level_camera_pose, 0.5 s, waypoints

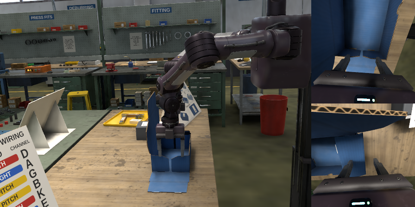R 79 459 1471, 0 100 -3, 12 3 99, 64. L 40 487 1195, 0 100 0, 99 0 -13, 79. Base. Camera 575, -1 23 97, 100 5 0
R520615618500600497512503599064 L510622549500600500599500487079 B500500500

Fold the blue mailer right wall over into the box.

R517624611478598502512501599064 L510625548500600500599500487080
